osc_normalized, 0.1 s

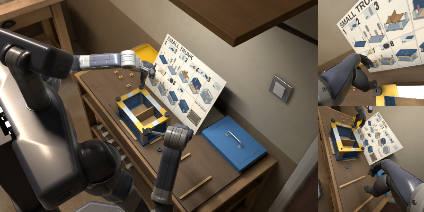R 413 -147 218, 0 0 -100, 77 63 0, 34, tips 15 22 124, 23 71 126, 7 72 125, -10 40 66, -21 39 59. L 566 273 139, 0 0 -100, -93 -36 0, 46, tips 12 -20 124, 24 -80 126, 6 -80 125, -10 -40 66, -21 -39 60. Base. Camera -33 -647 1222, 38 53 -76, 81 -59 0

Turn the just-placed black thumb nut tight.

[0.001, -0.003, -0.001, 0.000, 0.000, 0.000, 0.29, 0.000, 0.000, 0.000, 0.000, 0.000, 0.000, 0.000, 0.000, 0.000, 0.000, 0.000, 0.000, 0.000, 0.000, 0.000, -0.025, -0.022, 0.000, -0.001, 0.000, 0.010, -0.01, 0.010, 0.008, -0.002, 0.000, 0.000, 0.000, 0.000, 0.000, 0.000, 0.000, 0.000, 0.000, 0.000, 0.000, 0.000, 0.000, 0.000, 0.000]
